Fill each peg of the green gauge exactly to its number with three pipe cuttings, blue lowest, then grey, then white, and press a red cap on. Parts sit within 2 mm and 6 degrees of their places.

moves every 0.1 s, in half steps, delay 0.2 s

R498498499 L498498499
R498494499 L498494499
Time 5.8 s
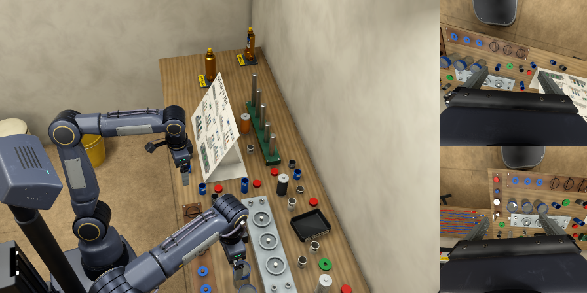C548 R508769386500600500467500594110e449711336 L468770468500600500466500594110e390714462

R498480499e500482500 L498480499e500482500
R497464498e500464500 L497462498e500464500
R497448498e500452500 L497448498e500452500
R497446498e502456501 L498446499e500454500
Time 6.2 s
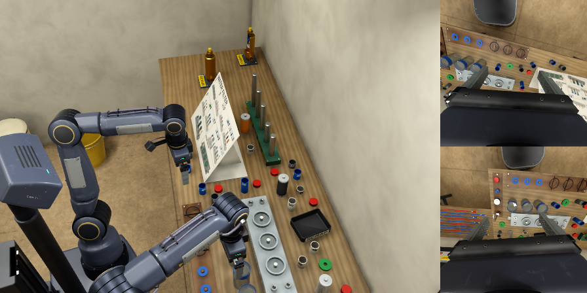C548 R508764386500600500467500594110e449708336 L468765468500600500467500594110e390710462

R498446499e502456501 L500446500e503454500
R498454499e502456501 L498454499e502456501
R498460499e500456503 L497462498e500456500
R498470499e500458500 L497472498e500458500
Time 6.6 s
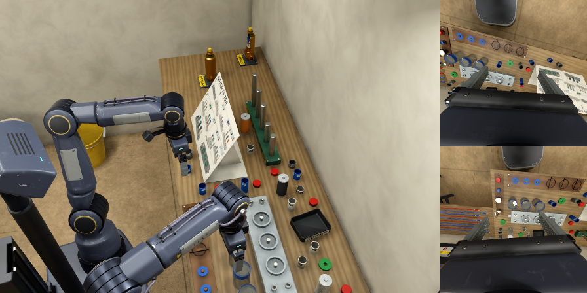C548 R508755386500600500467500594110e449699336 L468756468500600500467500594110e390701462

hold
L498496499
R498500499
hold
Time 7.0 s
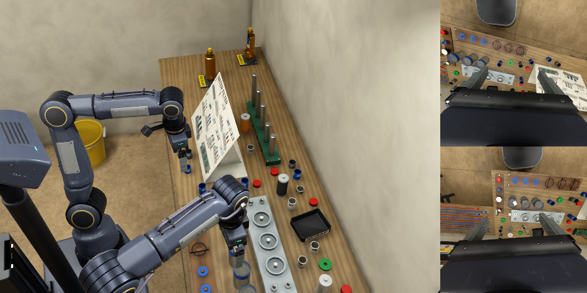C548 R508751386500600500467500594110e449694335 L468753468500600500466500594110e390696462

hold
B497500500
B486502500
B471505500
B460507500
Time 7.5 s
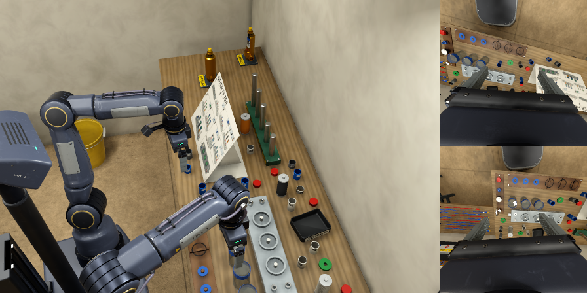C548 R508752386499600500467500594110e447694335 L467753468500600500466500594110e388696462

B460506500
B470504500
B487503499
B499504497
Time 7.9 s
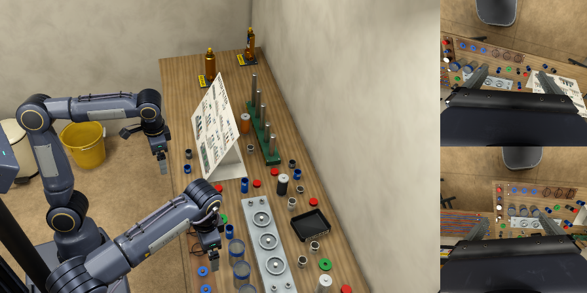C548 R490750383500600500466500594110e432694332 L449752464501600500467500594110e373696459

B502509493
B500516489
B498523483
B497529479
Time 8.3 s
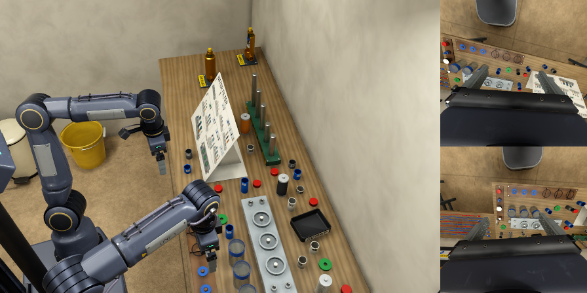C548 R491752384499600500468500595110e430694335 L452753466499600500468500595110e373696462

B497533475
L500500500 B498540470
B498545466
B498551462
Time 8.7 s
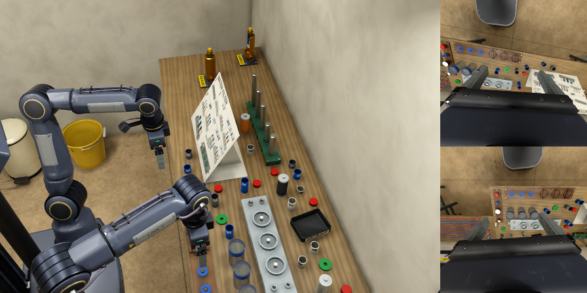C548 R485751388500600500475500597110e421694343 L452752473500600500475500597110e374696475

B498554459
B498559456
B498564452
B497567450
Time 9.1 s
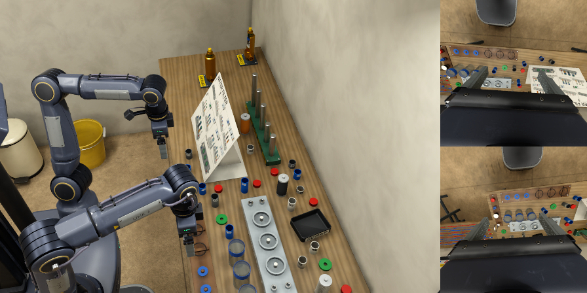C548 R478751397500600500486500599110e409694359 L455752485500600500486500599110e377696495

B498569448
B498574445
B498576443
B497576443
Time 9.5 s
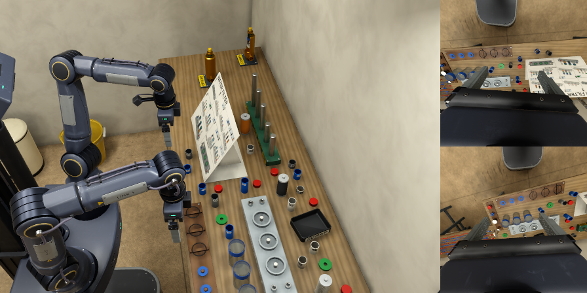C548 R469751411500600500503500600110e396694382 L461752502500600500503500600110e385696521

B498578441
B498579441
B498579441
B498578441
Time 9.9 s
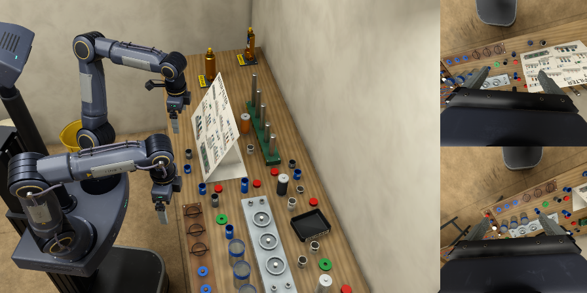C548 R463751424500600500517500598110e386694409 L468752515500600500517500598110e398696548

B498578441
B498577442
B498574445
B498573445
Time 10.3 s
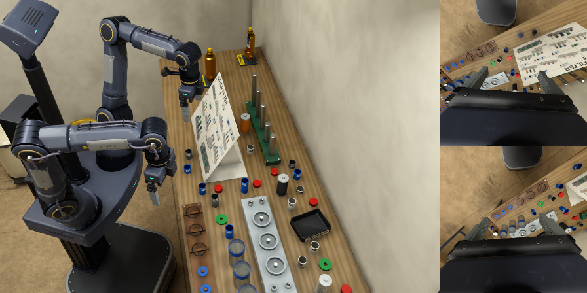C548 R459751440500600500533500594110e381694438 L479752529500600500533500594110e415696573

B498568449
B498565451
B498562453
B498558456
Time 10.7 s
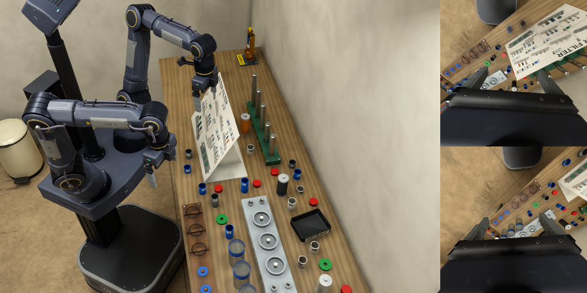C548 R457751454500600500547500588110e380694464 L491752539500600500547500588110e434696593

B497554459
B497548464
B498544467
B498539471
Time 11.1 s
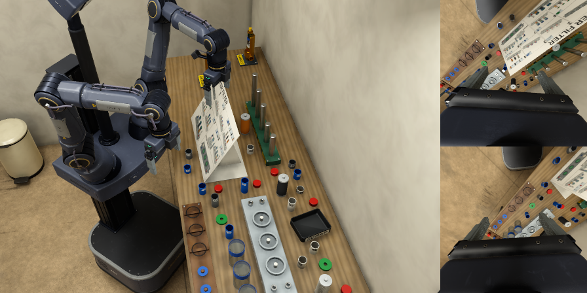C548 R458751465500600500557500582110e382694484 L501753546500600500557500582110e451696606

B498533476
B498527480
B499520485
B499514489
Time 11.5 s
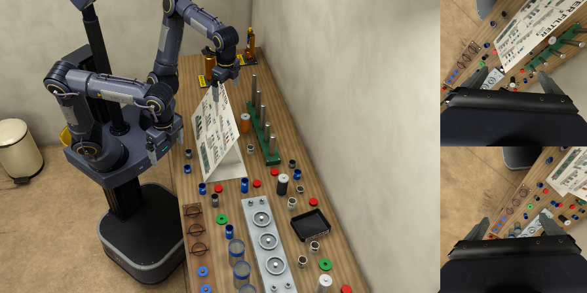C548 R459751473500600500563500578110e384694497 L508753550500600500563500578110e462696613

B500508494
hold
hold
hold
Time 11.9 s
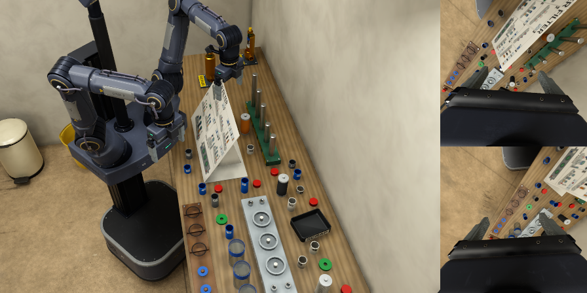C548 R459751474500600500565500576110e385694500 L510752550500600500565500576110e465696615

hold
hold
L512516494503496505460
L528536484508492509460
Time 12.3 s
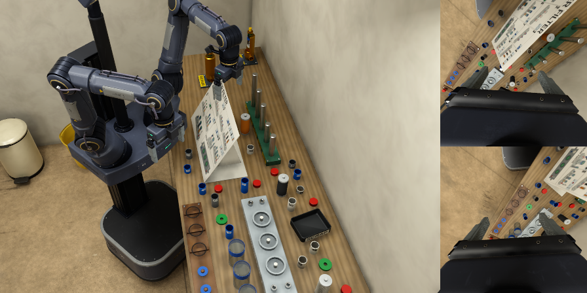C548 R459751474500600500565500576110e385694500 L509752550500600500565500576110e465696615

L548558472512488514460
L557570466514486518500
L562582460515484522460
L558584456515482522460
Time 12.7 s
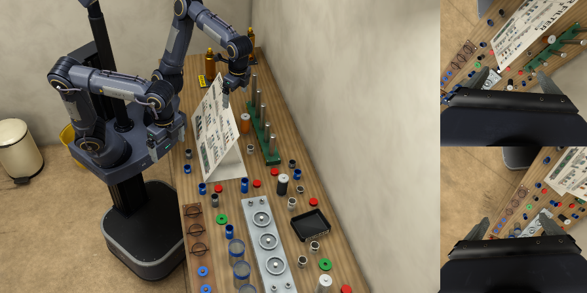C548 R459751474500600500565500576110e385694500 L518763545490599507559500581092e475698602

L545586449515482522500
L530582442513482523500
L508584432513482523500
L490584426511482522500
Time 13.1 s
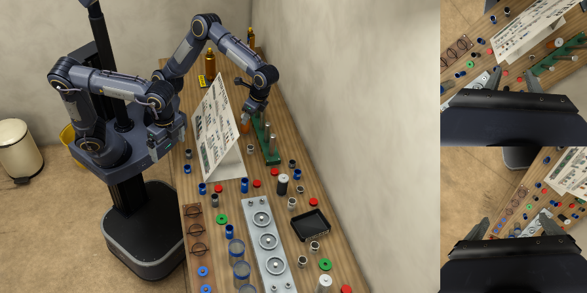C548 R459751474500600500565500576110e385694500 L528780535472595516548500588052e492708582

L477582423508484522500
L479584427508486522500
L482592439506488518500
L486602453504490514500
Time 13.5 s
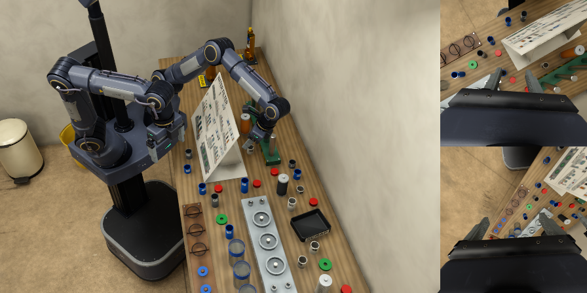C548 R459751474500600500565500576110e385694500 L525798519455587518538500593052e502724565

L491610475
L496614492
L499602502
L499584502
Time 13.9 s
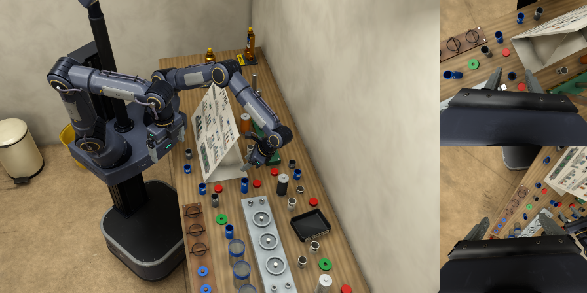C548 R459751474500600500565500576110e385694500 L524820513449584518534500594052e507738556

L499550502
L499518502
hold
hold
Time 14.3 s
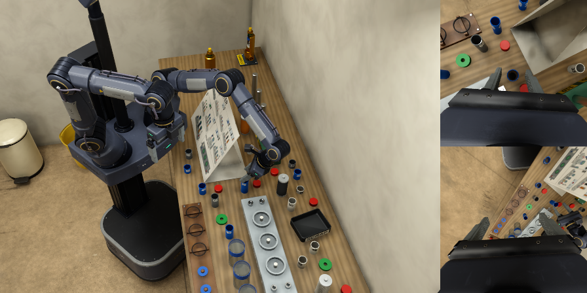C548 R459751474500600500565500576110e385694500 L524832513449584518534500594052e509744554

hold
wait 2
L497496500
hold
hold
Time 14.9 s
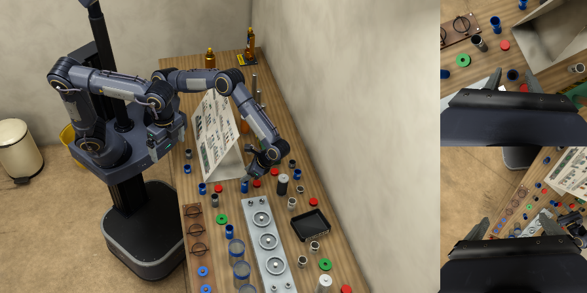C548 R459751474500600500565500576110e385694500 L524832513449584518534500594052e509744554

hold
L499516502502498501500
L499534502
L499546502
L499542502500500500460
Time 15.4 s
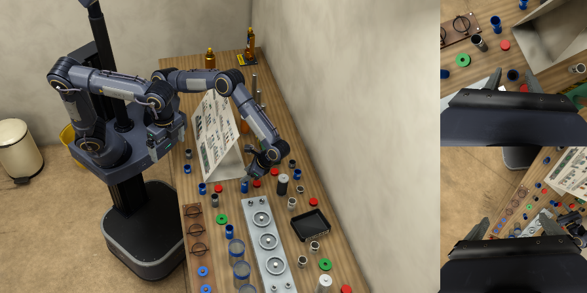C548 R459751474500600500565500576110e385694500 L524836513448584518533500594052e510746554

L499536502500500500460
L499526502500500500460
L499514502
L499504502498500499460
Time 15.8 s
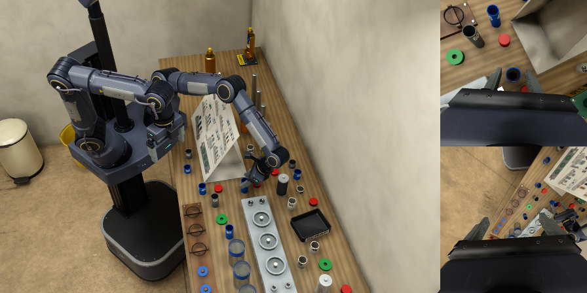C548 R459751474500600500565500576110e385694500 L524843513448583519533500594041e511751552

L497498500498500499466
hold
hold
hold
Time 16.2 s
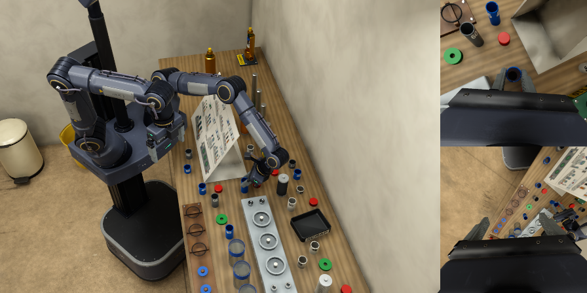C548 R459751474500600500565500576110e385694500 L524843513448584518533500594031e511751552

hold
L500464503
L501426506500498500500
L501396508500496500500
L500388513502494501500
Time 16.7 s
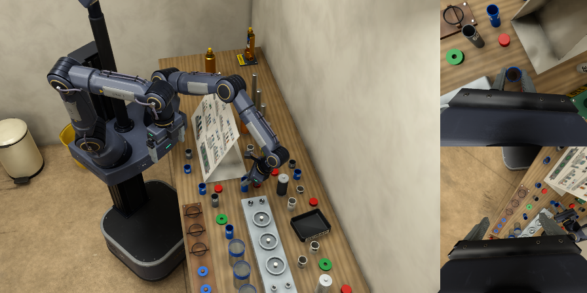C548 R459751474500600500565500576110e385694500 L524836513448584518532500595031e510747554

L503384515502494501500
L504384518500494500500
L504384521500492500500
L505388522500490500500
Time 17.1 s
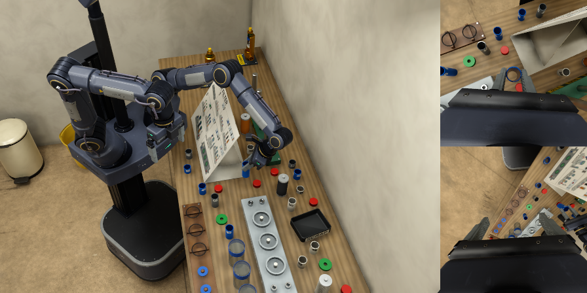C548 R459751474500600500565500576110e385694500 L525810516448584515528500596031e506733560

L508390529500488500500
L510396536500486500500
L512412543500484500500
L514440547502480501500
